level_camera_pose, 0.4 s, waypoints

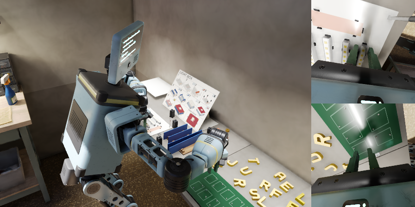R 288 882 833, 0 100 -1, -96 0 -29, 24. L -84 962 1293, 0 100 0, -85 0 -53, 27. Base. Camera 1842, 0 51 86, 100 -1 0
R572721458500600499404500471024 L479740573500600500415500447027 B500500500

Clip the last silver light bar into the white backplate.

L477740576
